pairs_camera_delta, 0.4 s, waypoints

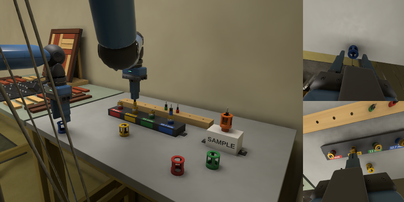R -69 -21 892, 0 95 30, 79 19 -59, 2. L -333 60 788, 0 96 30, 79 19 -59, 54. Base. Camera 1203, 0 -95 -30

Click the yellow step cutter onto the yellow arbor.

R: position x=+0 y=+16 z=+4 grip=-2 | L: position x=+0 y=+0 z=+0 rotation rx=-0.1 ry=+0.0 rz=+0.1 | base forward=+0 left=+0 turn_left=+0.0
